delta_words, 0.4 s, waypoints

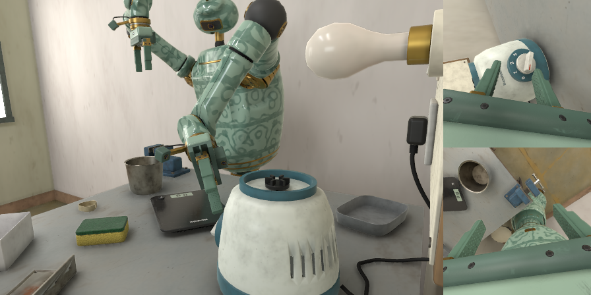R -262 -65 1070, 0 100 0, -48 0 88, 110. L -20 200 532, 20 48 -86, 15 85 51, 51. Camera 313, -1 20 98, 100 3 0

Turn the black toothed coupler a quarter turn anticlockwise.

R right 0 tipaway 0 L right 22 up 80 near 25 tipaway 15 ccw 9 tipleft 22
